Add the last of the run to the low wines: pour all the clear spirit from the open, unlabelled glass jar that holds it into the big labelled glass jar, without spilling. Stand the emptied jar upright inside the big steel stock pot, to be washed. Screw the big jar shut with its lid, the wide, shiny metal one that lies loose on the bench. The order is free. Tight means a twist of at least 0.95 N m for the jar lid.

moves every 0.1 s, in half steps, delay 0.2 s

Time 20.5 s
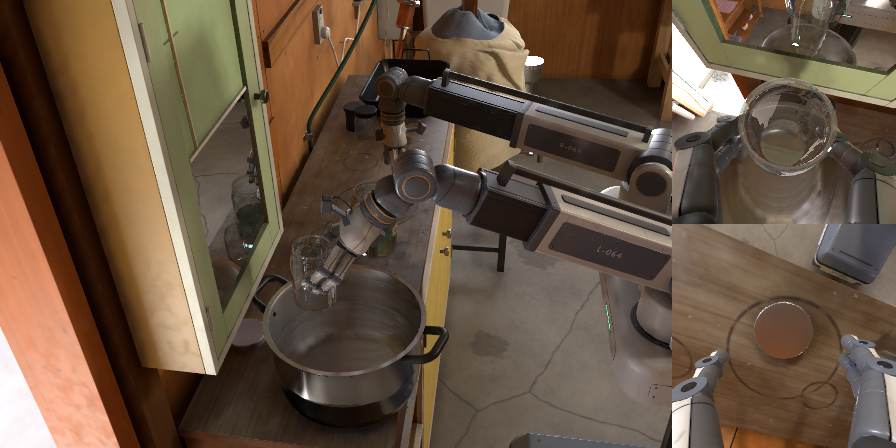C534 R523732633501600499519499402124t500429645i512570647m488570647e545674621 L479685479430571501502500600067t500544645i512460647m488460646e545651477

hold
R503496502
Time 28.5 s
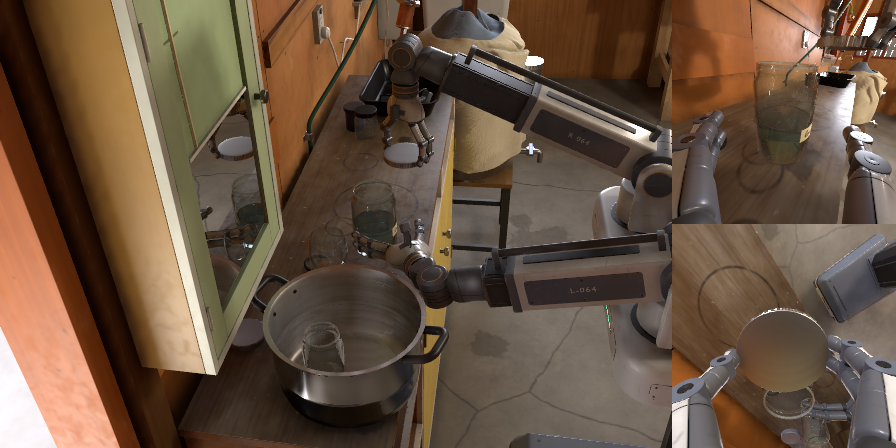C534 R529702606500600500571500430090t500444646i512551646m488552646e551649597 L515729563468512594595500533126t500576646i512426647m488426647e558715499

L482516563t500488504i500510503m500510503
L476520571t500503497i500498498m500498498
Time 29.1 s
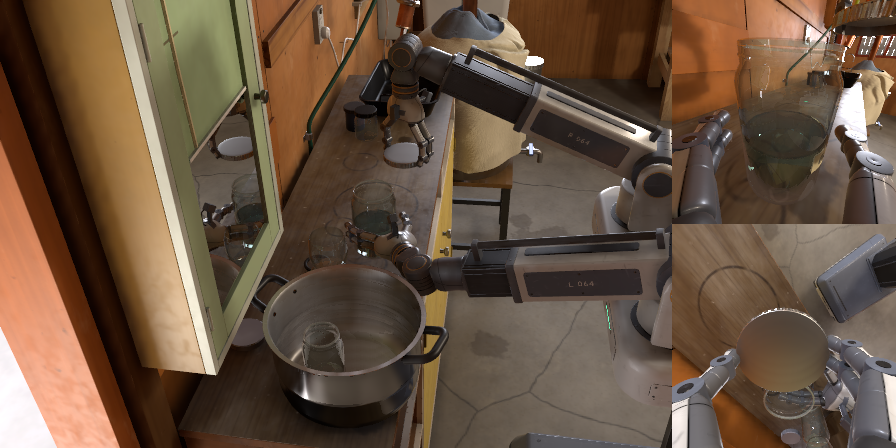C534 R529702606500600500571501430090t500444646i512551646m488552646e551649597 L509734580468512594595500533117t500567648i512433649m488433648e551719512

Lt500508497i500503497m500504497
Lt500509499i500507499m500508499
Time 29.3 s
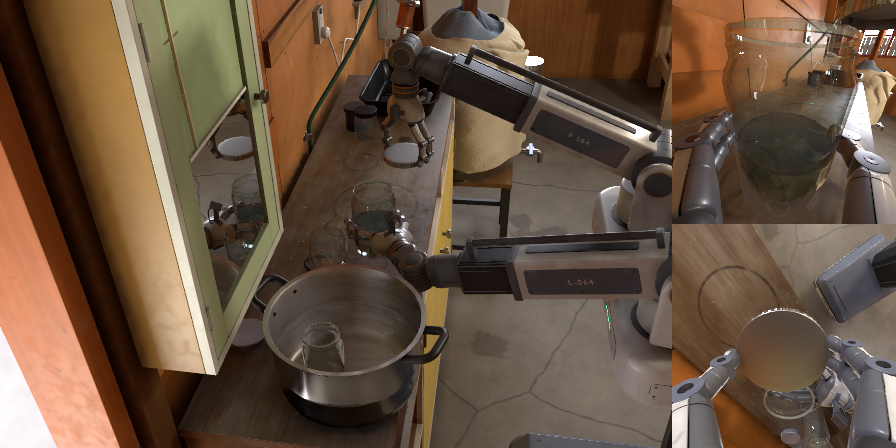C534 R529702606500600500571500430090t500444646i512551646m488552646e551649597 L508735583468512594595500533105t500561648i512438649m488439648e549720515

Lt500508499i500502499m500503499
Li500503499m500499500
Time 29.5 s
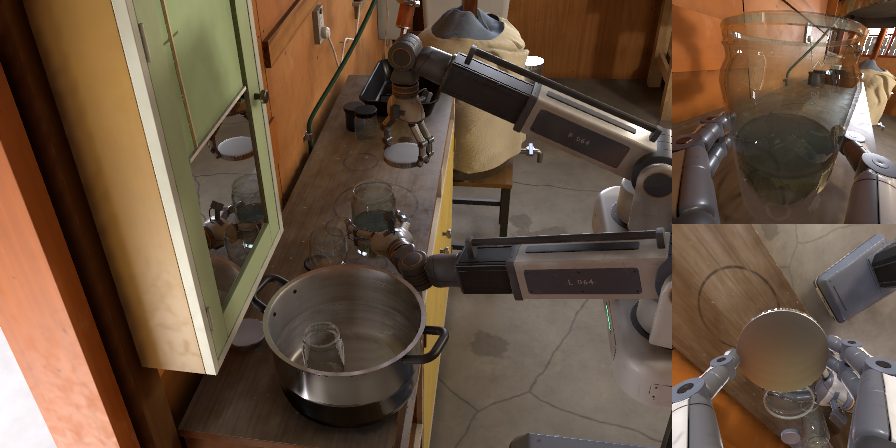C534 R529702606500600500571500430090t500444646i512551646m488552646e551649597 L508735584468512594595500533106t500564646i512441647m488442647e549720516

Li500504499m500499500
Li500505500
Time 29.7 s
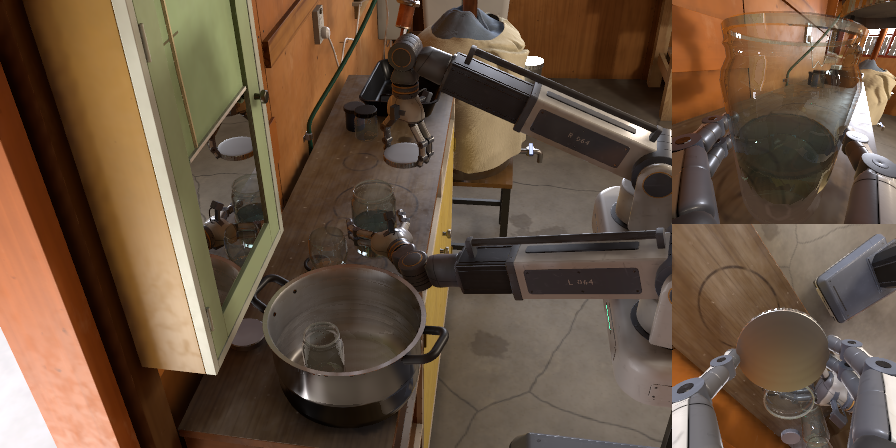C534 R529702606500600500571500430090t500444646i512551646m488552646e551649597 L508735584468512594595500533109t500569646i512443647m488444646e549720516

Lt500486502i500506501m500508501
Lt500474502i500515501m500517501
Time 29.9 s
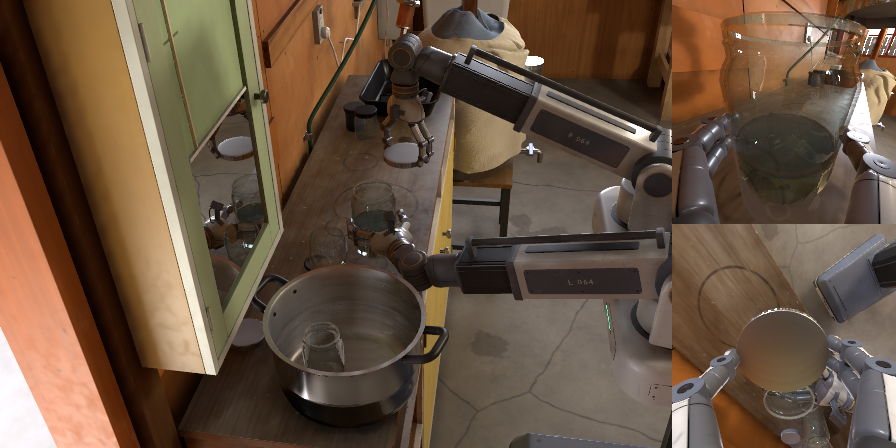C534 R529702606500600500571500430090t500444646i512551646m488552646e551649597 L508735584468512594595500533109t500570645i512444646m488443647e549720516

Lt500463500i500525500m500526499
Lt500464498i500529499m500530498
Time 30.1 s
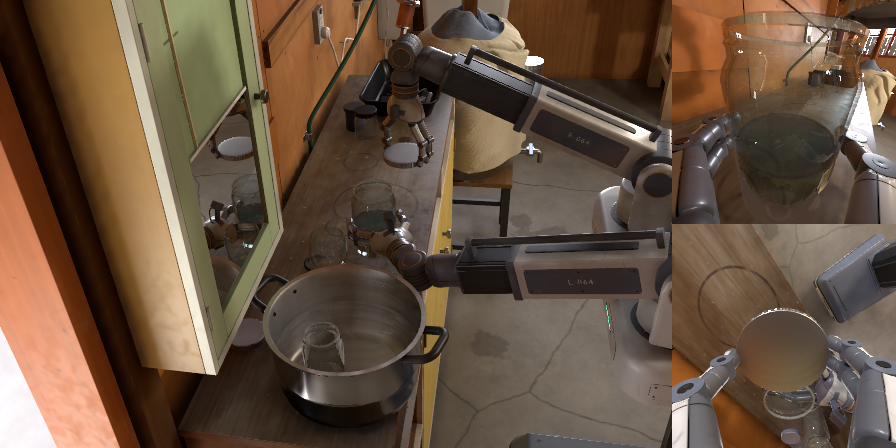C534 R529702606500600500571500430090t500444646i512551646m488552646e551649597 L508735584468512594594500533100t500562647i512445647m488445647e549720516

Lt500465497i500532497m500533497
Li500533497
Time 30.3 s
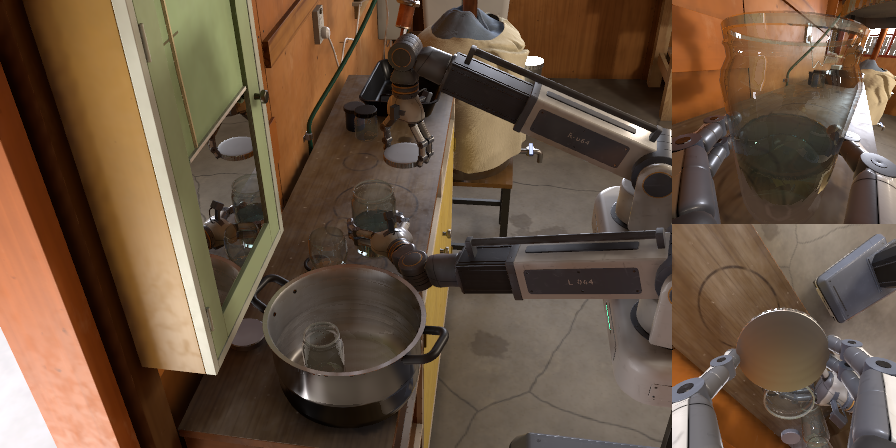C534 R529702606500600500571500430090t500444646i512551646m488552646e551649597 L508735584467512594594500533094t500557647i512446647m488446647e549720516

Lt500465497
hold
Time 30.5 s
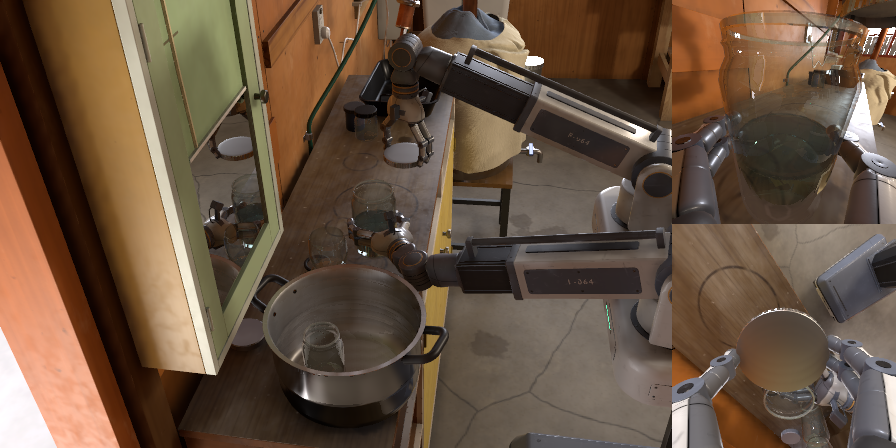C534 R529702606500600500571500430090t500444646i512551646m488552646e551649597 L508735584467512594594500533094t500557646i512446647m488446647e549720516

hold
R495496489
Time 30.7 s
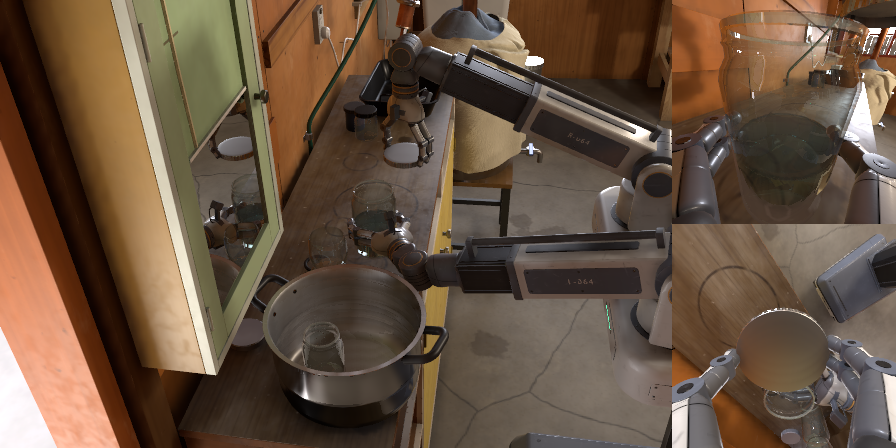C534 R529702606500600500571500430090t500444646i512551646m488552646e551649597 L508735584467512594594500533094t500557646i512446647m488446647e550720516

R484498477
R464498456
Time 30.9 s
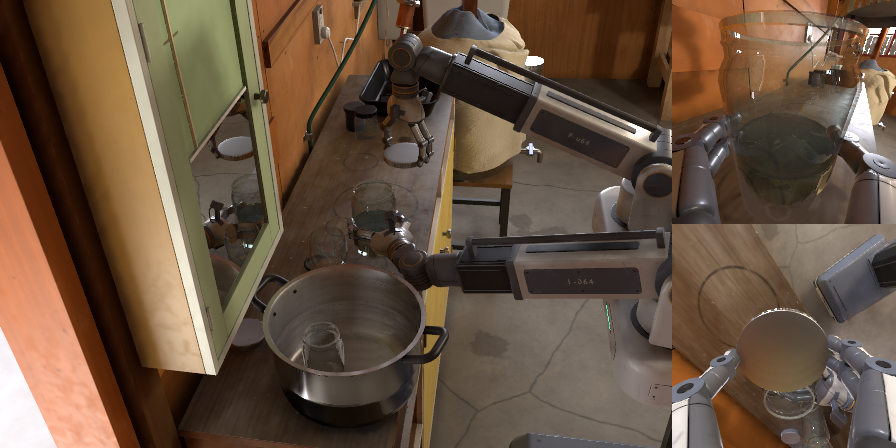C534 R529702606500600500571500430090t500444646i512551646m488552646e551649597 L508735584467512594594500533094t500557646i512446647m488446647e550720516

R448500441
R439500430
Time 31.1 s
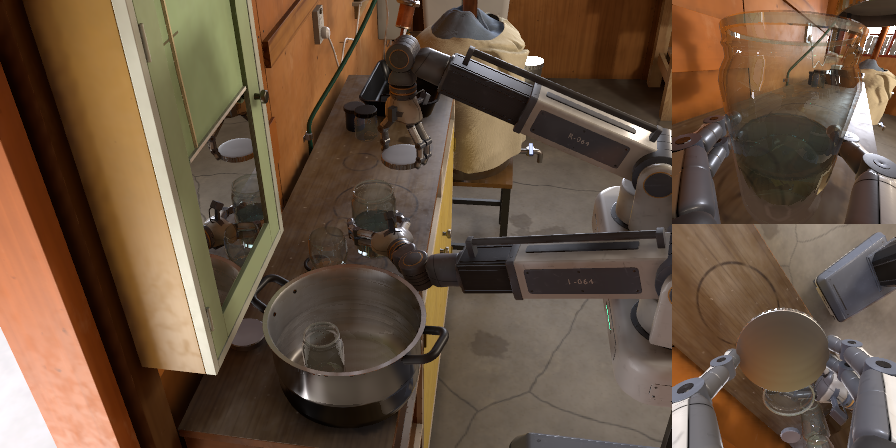C534 R526702603500600500571500430090t500444646i512551646m488552646e550649596 L508735584467512594594500533094t500557646i512446647m488446647e549720516

R437502429
R443508435
